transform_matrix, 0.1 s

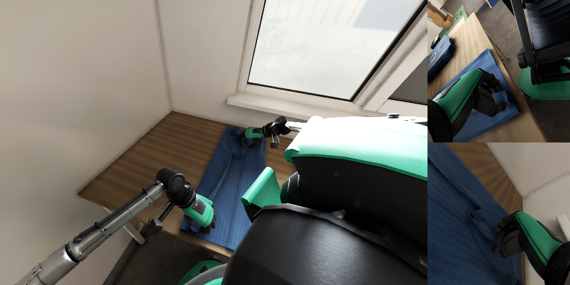R 326 -638 820, 19 -15 -97, 90 42 11, 29, tips 14 25 125, 21 69 126, 4 69 125, -13 69 122, -28 72 110. L 228 -178 812, 13 6 -99, 89 42 14, 31, tips 14 -24 124, 21 -70 125, 4 -70 125, -13 -71 122, -28 -73 109. Base. Head -48 38. Camera 98 -64 1337, 47 -58 -66, -74 -67 7
right matrix: -0.389 0.902 0.185 0.326 0.896 0.418 -0.153 -0.638 -0.215 0.106 -0.971 0.820; gripper: 0.029; thumb: 0.014 0.025 0.125; index: 0.021 0.069 0.126; middle: 0.004 0.069 0.125; ring: -0.013 0.069 0.122; little: -0.028 0.072 0.110
left matrix: -0.428 0.895 0.126 0.228 0.904 0.424 0.060 -0.178 0.000 0.140 -0.990 0.812; gripper: 0.031; thumb: 0.014 -0.024 0.124; index: 0.021 -0.070 0.125; middle: 0.004 -0.070 0.125; ring: -0.013 -0.071 0.122; little: -0.028 -0.073 0.109
base: 0.000 0.000 0.000
head: -0.836 0.663

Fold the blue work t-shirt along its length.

right matrix: -0.394 0.905 0.161 0.320 0.894 0.418 -0.162 -0.641 -0.214 0.080 -0.973 0.819; gripper: 0.033; thumb: 0.015 0.023 0.125; index: 0.021 0.071 0.125; middle: 0.004 0.071 0.125; ring: -0.013 0.071 0.122; little: -0.028 0.073 0.110
left matrix: -0.426 0.898 0.107 0.221 0.905 0.422 0.056 -0.180 0.005 0.121 -0.993 0.812; gripper: 0.035; thumb: 0.015 -0.022 0.124; index: 0.021 -0.071 0.125; middle: 0.004 -0.071 0.125; ring: -0.013 -0.072 0.122; little: -0.028 -0.074 0.109
head: -0.835 0.663
